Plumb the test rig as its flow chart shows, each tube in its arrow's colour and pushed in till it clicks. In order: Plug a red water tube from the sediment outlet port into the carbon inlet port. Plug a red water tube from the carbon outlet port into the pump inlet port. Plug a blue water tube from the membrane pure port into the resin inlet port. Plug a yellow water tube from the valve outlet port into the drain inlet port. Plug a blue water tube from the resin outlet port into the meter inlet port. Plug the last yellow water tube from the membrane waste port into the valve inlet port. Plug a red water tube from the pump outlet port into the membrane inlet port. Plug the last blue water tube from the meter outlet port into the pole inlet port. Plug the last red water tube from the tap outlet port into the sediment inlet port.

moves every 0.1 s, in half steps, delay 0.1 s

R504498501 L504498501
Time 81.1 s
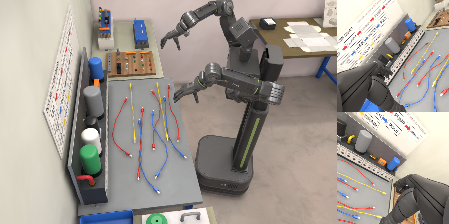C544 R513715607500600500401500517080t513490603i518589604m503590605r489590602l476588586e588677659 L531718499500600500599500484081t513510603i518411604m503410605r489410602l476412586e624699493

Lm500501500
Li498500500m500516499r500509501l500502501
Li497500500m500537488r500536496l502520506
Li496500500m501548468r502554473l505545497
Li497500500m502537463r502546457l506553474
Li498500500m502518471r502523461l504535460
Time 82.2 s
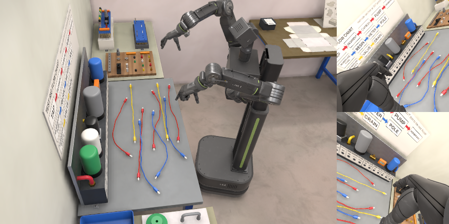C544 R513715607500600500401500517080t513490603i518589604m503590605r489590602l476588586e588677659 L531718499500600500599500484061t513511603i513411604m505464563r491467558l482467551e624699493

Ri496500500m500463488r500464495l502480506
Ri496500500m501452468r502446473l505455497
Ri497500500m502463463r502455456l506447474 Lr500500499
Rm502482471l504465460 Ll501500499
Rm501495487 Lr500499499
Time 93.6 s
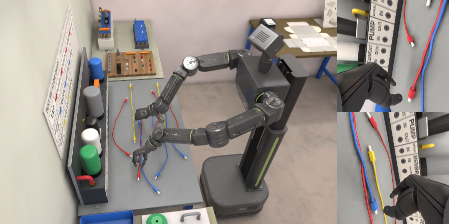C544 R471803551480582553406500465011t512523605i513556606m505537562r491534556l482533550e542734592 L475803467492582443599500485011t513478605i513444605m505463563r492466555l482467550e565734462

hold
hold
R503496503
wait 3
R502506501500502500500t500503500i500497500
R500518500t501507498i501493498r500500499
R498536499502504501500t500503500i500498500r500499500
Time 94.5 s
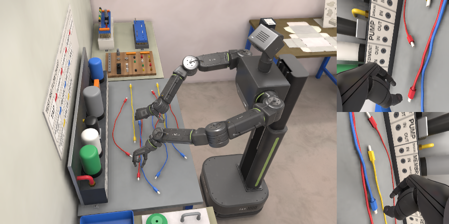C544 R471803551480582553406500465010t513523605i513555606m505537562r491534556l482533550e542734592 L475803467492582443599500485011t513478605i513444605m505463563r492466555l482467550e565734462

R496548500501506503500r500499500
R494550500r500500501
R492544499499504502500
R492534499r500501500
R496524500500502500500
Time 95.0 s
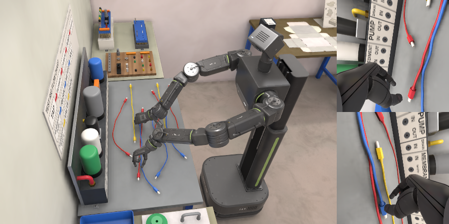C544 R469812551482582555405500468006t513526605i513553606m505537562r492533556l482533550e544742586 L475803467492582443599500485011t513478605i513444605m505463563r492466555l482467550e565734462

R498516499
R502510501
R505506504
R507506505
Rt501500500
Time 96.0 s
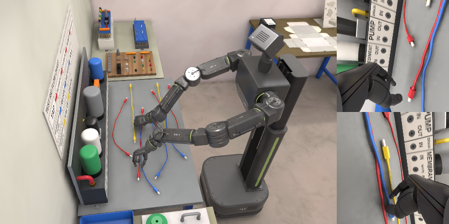C544 R469816550482582555405500469006t512526604i513553606m505537562r492534556l482533550e546746583 L475803467492582443599500485011t513478605i513444605m505463563r492466555l482467550e565734462

hold
hold
R505504509t504498501
R508502512
R510502513
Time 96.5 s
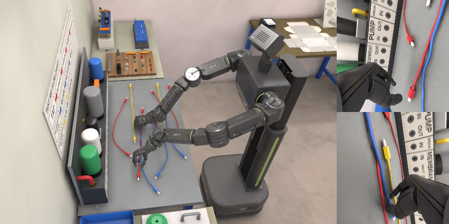C544 R469816550482582555405500469005t511527604i513553606m505537562r492534556l482533550e546747583 L475803467492582443599500485011t513478605i513444605m505463563r492466555l482467550e565734462

Rt504496501
Rt503494501
hold
Rt503492502
Rt503491502
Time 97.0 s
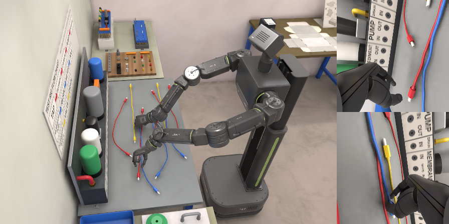C544 R470816551482582555405500469003t513530603i513553606m505537562r492534556l482533550e546747585 L475803467492582443599500485011t513478605i513444605m505463563r492466555l482467550e565734462

Rt501499502i501494500
Rt500501501
Ri500493500
Rt500503500i500493499
Rt501499500
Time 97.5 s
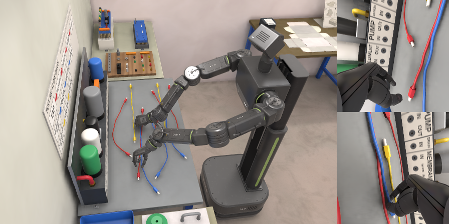C544 R470816551482582555405500469000t512530604i513548606m505537562r492534556l482533550e546747585 L476803467492582443599500485011t513478605i513444605m505463563r492466555l482467550e565734462

Rt502507498i502490496r500500499l500500499
Rt503515495i503483493m500500497r500500497l500500498
Rt503521491i504478489l501500498
Rl501500498
Rt503518493i503480491m500500497r500500498l501500498
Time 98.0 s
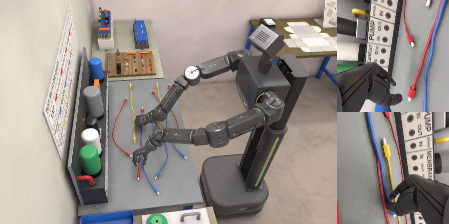C544 R470816551482582555405500469000t512532604i515546606m505537560r492534553l482533548e546747586 L475803467492582443599500485011t513478605i513444605m505463563r492466555l482467550e565734462

Rt502512496i502486494r500500498
Rt501506498i501491497m500500497r500500498l500500498
R503500503r500501498l500501499
R502496501t501507498m500500499r500501499
R503480497
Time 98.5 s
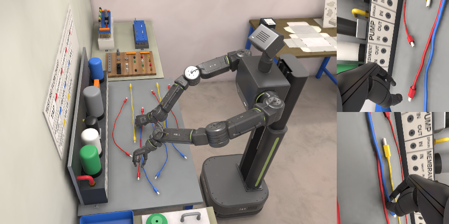C544 R470816551482582555405500469000t512531604i514546606m505537556r492534550l482533546e546747586 L475803467492582443599500485011t513478605i513444605m505463563r492466555l482467550e565734462

R503458493t502509497i502489496m500500501
R506446490t502507498i502491497
R506450490
R506462491i501491497m500500499l500500499
Rr500500499
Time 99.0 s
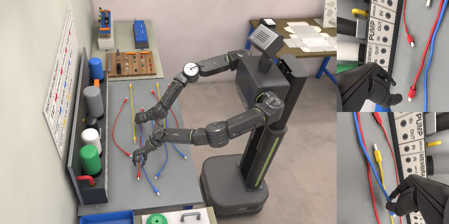C544 R470809549482582555405500469000t512531604i514546606m505537557r492535550l482534546e544742587 L475803467492582443599500485011t513478605i513444605m505463563r492466555l482467550e565734462

hold
hold
hold
R517500505500504500500
R534504507500510500500
R555514513500516500500
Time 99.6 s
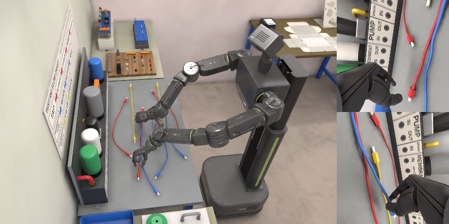C544 R471807549483582555405500470000t512531604i514546606m505537556r492535550l482534545e544741588 L475803467492582443599500485011t513478605i513444605m505463563r492466555l482467550e565734462

R566522514500518500500
R558532512500516500500t502508498
R537536509
R519532506
R510526502
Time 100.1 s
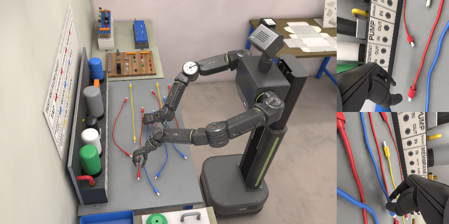C544 R482813551488582556402500480000t512531604i514546606m505537556r492535550l482534545e544743591 L475803467492582443599500485011t513478605i513444605m505463563r492466555l482467550e565734462

hold
hold
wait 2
Rt502506498i502492497
Rt501500499i500499499m500500503r500500502l500500501
R501496503t501494500i499507499m500500505r500499504
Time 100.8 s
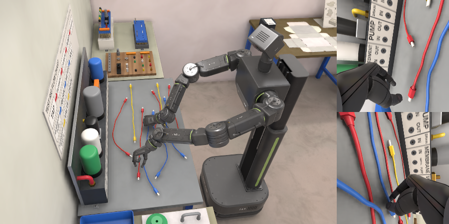C544 R482816551488582556402500480000t512531604i514546606m505537556r492535550l482534545e544745591 L475803467492582443599500485011t513478605i513444605m505463563r492466555l482467550e565734462

R501490503500502500500t501492500i499510499m500500505r500499503l500499505
R501472503t501492500i499510499m500500502r500500502e496480500
R503452503t500495500i499506500m500500502r500500502
R501436509t500498500
R496434520r500500502
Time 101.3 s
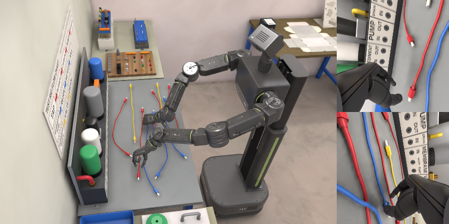C544 R482812551489582557402500481011t513523604i513556605m505537561r492534553l482533550e544742591 L475803467492582443599500485011t513478605i513444605m505463563r492466555l482467550e565734462

R484450550
R472470581500498500500e492466562
R463488608e495466571
R461496618500498500500e500472575
R467500603498498499500e501486563
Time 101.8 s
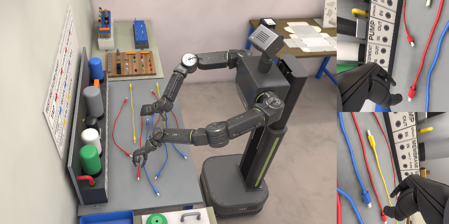C544 R478803562488582557402500480012t513522604i512557605m505537562r492534555l482533550e542734602 L475803467492582443599500485011t513478605i513444605m505463563r492466555l482467550e565734462

R475500578e503494546
R486502546
hold
hold
hold
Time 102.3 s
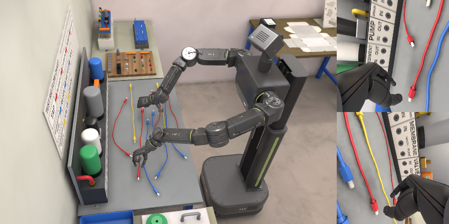C544 R473803578488582556402500479012t513522604i512557605m505537562r492534555l482533550e542732612 L475803467492582443599500485011t513478605i513444605m505463563r492466555l482467550e565734462

hold
R504510501 L504510501
R504524501 L504526501
R501542503502502501500 L504546501499498502500
R499552502 L502556501
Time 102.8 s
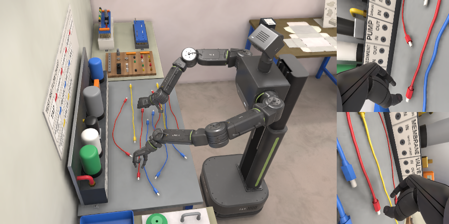C544 R473806578488582556402500479012t513522604i512557605m505537562r492534555l482533550e542733612 L476806467492582443599500486011t513478605i513444605m505463563r492466555l482467550e565735463

R501554503 L501556503
R502546501500502500500 L502546501
R504532501 L504532501
R504520501 L504520501
R502508501 L504510501
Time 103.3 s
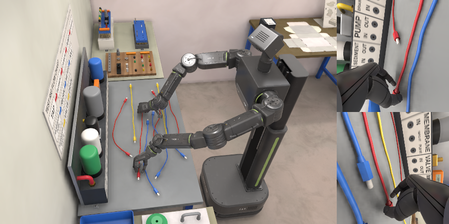C544 R472816578489582557402500481012t513522604i512557605m505537562r492534555l482533550e543740608 L475816467492582443599500486011t513478605i513444605m505463563r492466555l482467550e565742467

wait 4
R502502501
hold
R502502501 Li499500500
R502502501t501501500i501499500
Rt501508499i501493499m500500499r500500499l500500499 Lt502500500
Rt502514496i502487496m500500497r500500497l501500498
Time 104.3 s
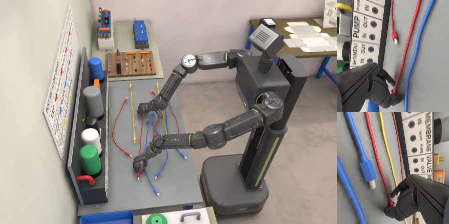C544 R472817578489582557402500481012t512522604i512557605m505537562r492534555l482533550e543741608 L475816467492582443599501486011t512477605i512444605m505463563r492466555l482467550e565743467

Rt502516495i503484495
Rt501508497i501491497m500500497l501500498
Rt502510497i502490497m500500497r500500498l500500498 Lt501495500i500505500
Rt502513496i502488496r500500498 Li501505500
Rt502513495i502487495m500500497r500500498l500500498 Li501506500
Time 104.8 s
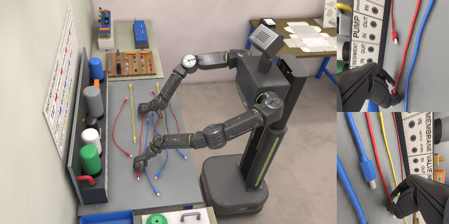C544 R472817578489582557402500481000t513531602i514548603m506537558r492534552l483533547e543741608 L475816467492582443599501486011t512477605i512444606m505463563r492466555l482467550e565743467

Rt502514495i502486495r500500498 Lt501495500i501507500
Rt502514494m500500498r500500498l501501498 Lt501495500i501507500
Rt502515494i503485494m500500498r500500498 Li501509499
Rl500501498 Lt500495500i501510499
Rt502516494i503485494m500501498r499501498 Lt500495500
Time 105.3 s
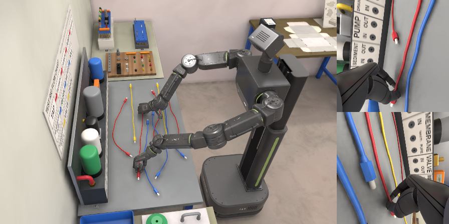C544 R472817578489582557402500481000t513532603i514547604m506537555r492534549l483534545e543741608 L475816467491582443599501486001t513470605i513449607m505463563r492466555l482467550e565743467

Lt500496499i501509498m500500499
Rl500501499 Lt501487495i503518494m500500498r500500498l500500499
Rr500501499 Lt503479491i505526489m500500497l500500498
Rt497511497i494492497 Lt503476490i505526488r500500497
Rt496505499i493498499m500500501r500501501l500500501 Lm500500497l501500498
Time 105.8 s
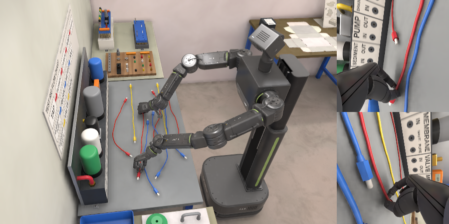C544 R472816579488582557402499481000t517532603i521546604m506538553r491535547l482535543e543741608 L475816467491582443599501486000t512469605i513454606m505463561r492466554l482467549e564743468

Rt497504499m500499503r500500503l500499502 Lt503477490r500500498l501500498
Rt500506498i499495498m500499504l500499503 Lm500500497r500500498
Rt501507498i501493498 Lr500500498l500500498
R502500501t501508497i501492497 L503500499
R502492501t501510497i501491497l501500500 L502492501m500500497r500500498l500500498
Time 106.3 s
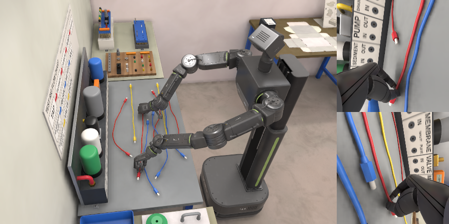C544 R472817578489582556402500481000t512532603i514547604m506537556r492535550l482534546e543741608 L475816467491582443599501486000t512469605i513454606m505463557r492467551l483467546e565743467

R503478497t502511496i502490496m500500499 L502478505
R504458491t502512496i502489496r500500499l500500499e496472500 L502458512t502480492i504522490r500499498l500499498
R505448487t501509497i501492497m500500498r500501498l500500498e494466498 L503446514t501486495i502516494m500499498
R505450487t501507498i501494498m500500498 L503448514t501488496i502514495
R504464491m500500498r500501498l500501498 L503464510r500499499l500499499
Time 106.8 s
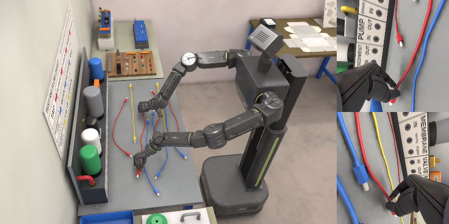C544 R472812577489582556402500481000t512532604i514547604m506537556r492535549l482534545e542737609 L475811469492582443599501486000t512469605i513454606m505463554r492466548l482466544e565740465

R502480494m500501498
Ri501493498 L501492503
hold
Lr499499499
R504498501t501508497
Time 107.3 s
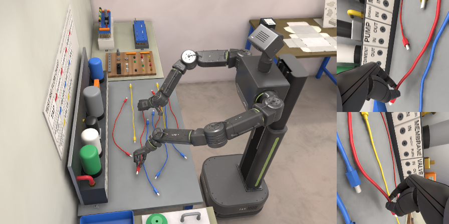C544 R473807575489582557402500481000t513531604i514547605m506538553r492536547l481535543e542735609 L475807470492582443599501486000t512469605i513453606m505462553r492465547l482465543e565737465

R504496501 L504496501
R505486498500496500500 L505486504500502500500e500488500
R507470492500492500500 L508472507498506499500e503476493
R513444484501484498500 L514446512499514497500e507460477
R518422477500476496500 L521424517500520496500e514448465
R522408468500468494500 L525408523499526493500t502487496i503516495r500499500e519438458
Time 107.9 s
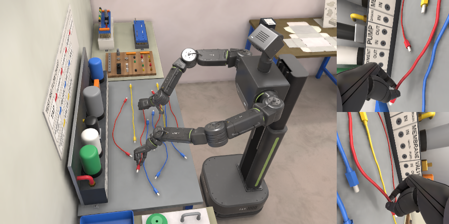C544 R473803574487582556403500477000t513531604i514547605m506538553r492536547l482535543e542732611 L476803471490581443599500483000t512469605i513453606m505462553r491464547l482465543e565733463

R524404462502464490500t501509497i501492497 L528404526497530490500t501485494i503518493
R526412457503460486500t501512496i501490496 L531412530496534488500t502482493i504520492
R527424455506458485500t502514495i502488495 L530424532495536485500t501479492i502520491
R529440455506456485500t502516494i502486494 L532438532495536485500t501477491i502522490
R529452455508456486500t502513495i502488495 L532452532495536485500t503476490i505524489e513460488
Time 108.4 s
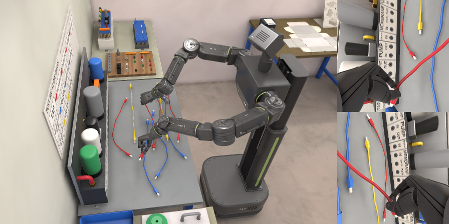C544 R478785566478582553413508452000t512532604i514547605m506538553r492536547l482535543e543719616 L481785476483581444592493462000t512470605i514455606m505462553r491464547l482465543e570721454

R529466455508456486500t501508498i501493498m500500499r500500499 L532466532494536487500
R529478454505456487500 L532478532494538487500
R529486454504456491500e500488494 L534488533496538490500
R529494454500456494500t501509497i501492497e500494496 L534494533499538493500t502479492i504521491
R531498454500454496500e500498500 L534498533499538497500t502481493i503519492
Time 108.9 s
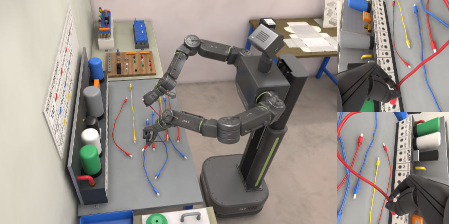C544 R483777556469582548434518427000t513532604i514547605m506538552r492536547l481535543e543715616 L487778483476581447577483439000t512469605i514455606m505462553r491464547l482465543e573714451

R531498454496454499500e500502504 L534498533503538499500t501487496i502513495m500500499
R531498456494456500500e501506509 L535496531506536502500t501486496i502514495
R530498458488458502500e501510513 L535498531509536504500
R530498458484458502500e502510516 L534498529512536507500
R529500460481458503500 L532500528517536507500t502486495
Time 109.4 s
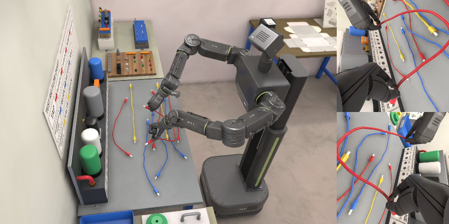C544 R489777545457583534461517409000t512532604i514547605m506538552r492536547l481535543e544714618 L494777490462582457558484420000t512469605i513454606m505462552r491464547l482465543e578714446

R526502461481460503500t502511496i502489496 L530498527517534507500t502484494i503518493
R522502466482464501500t502513495i502487495 L527498524517530507500t502482493i503520492
R519500473485472500500t502515494i503485494 L522500520513522505500t503480492i504522491
R514500482489480500500t501509497i501492497 L516500515509516504500t501486495i501515494
Lt501487496i501514495
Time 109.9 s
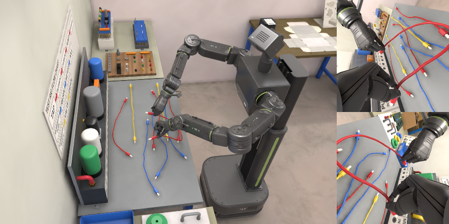C544 R493778536449585510488505401000t513532604i514547605m506538552r492536547l481535543e544717621 L499777496450583476538496407000t513469605i515455606m505462552r491464547l482465543e583716440

L507500505t501487496
R502500501498498499500
hold
hold
R504498501
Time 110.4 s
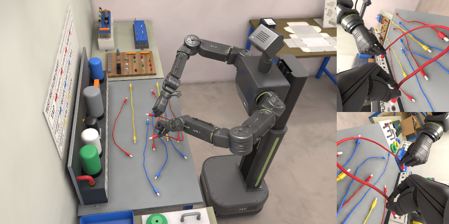C544 R494778535449586505493502400000t512532604i514547605m506538552r492536547l481535543e544718622 L500778497449584480534498406000t514469605i517455606m505462552r491464547l482465543e584717440

hold
hold
hold
hold
B502502500
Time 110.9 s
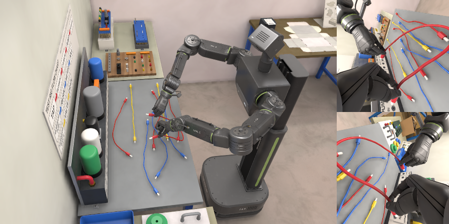C544 R494778535449586505493502400000t512532604i514547605m506538552r492536547l481535543e544718622 L500778497449584480534498406000t514469605i517455606m505462552r491464547l482465543e584717440

B508509500
B516519500
B525529500
B532537500
L499502493 B537543501
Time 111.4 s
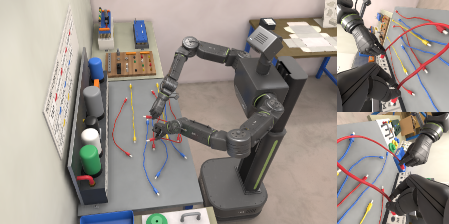C544 R489778528449586505493501400000t512532604i514547605m506538552r492536547l481535543e539718613 L495777490449583479534498406000t514469605i517455606m505462552r491464547l482465543e578717431

B539546501
B540547500
B539545500
B536542500
B532537500
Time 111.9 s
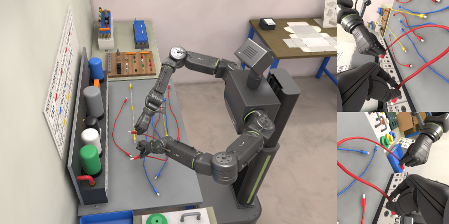C544 R471778499449586505493502400000t512532604i514547605m506538552r492536547l481535543e521718586 L477778461449584480534498406000t514469605i517455606m505462552r491464547l482465543e561717404

B525529500
B517520501
B509510501
hold
hold
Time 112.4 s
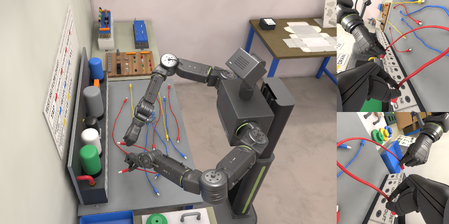C544 R461778482449586505493502400000t512532604i514547605m506538552r492536547l481535543e512718571 L467778445449584480534498406000t514469605i517455606m505462552r491464547l482465543e551716388

hold
hold
hold
hold
hold
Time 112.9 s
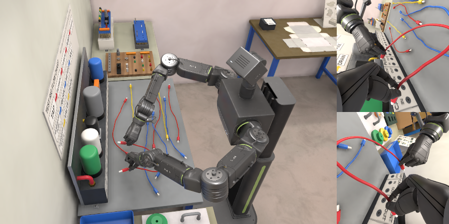C544 R462778483449586505493502400000t512532604i514547605m506538552r492536547l481535543e511718570 L467778446449584480535498406000t514469605i517455606m505462552r491464547l482465543e551717388

hold
R499508502500498500500 L499508502500504500500
R494524500500494500500 L494524500499506502500
R483548500501486498500 L484548498499514502500
R475568498499480497500 L477566499499520502500
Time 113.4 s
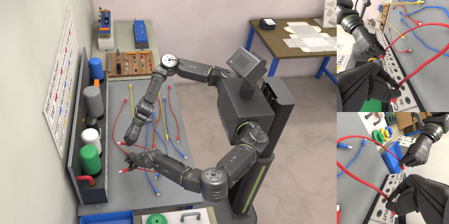C544 R461779483449586504495502400000t512532604i514547605m506538552r492536547l481535543e511719570 L467779446449584480533498406000t514469605i517455606m505462552r491464547l482465543e551718388

R468584500500476496500 L470582499499526504500
R466588499499474497500t502511496i502489496 L468588498500526504500t500486495i499515494
R466584499499476497500t501513495i502487495 L468584498500524504500t500484494i500517493
R468570498499480497500t502515494i503485494 L469572496500522504500t501482493i501519492
R471548497500486500500t502517493i503484493 L474548496499516504500t502480492i504522491
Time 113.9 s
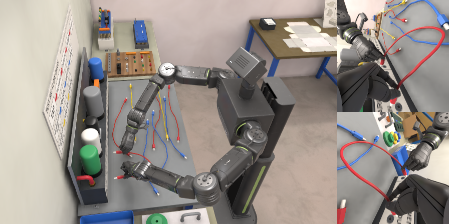C544 R454796482452587496511502401000t512532604i514547605m506538552r492536547l481535543e510731565 L460796445445583489517498401000t512469605i513454606m505462552r491464547l482465543e546731392

R475528498500492500500t502519492i503482492 L475526497t503478491i505524489
R483512500t501520491i501481491 L481510499499504502500t503480492i504521491
R489502500t500517493i500484493 L487502499t502486495i503515494
R496498500t500511496i500490496 Lt501487496i502514495
Rt500509497i500492497 L499498502
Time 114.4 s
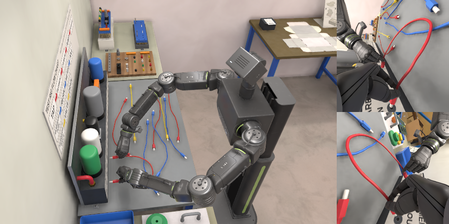C544 R449803482453588493517502402000t513532604i515547605m506538552r492536547l481535543e510741560 L455802444443582493510498400000t513468605i515454606m505462552r491464547l482465543e544741396

hold
R502498501 Lt502487496
hold
hold
R502498501 L500500500501502496500
R499498502 L498502499501504492500
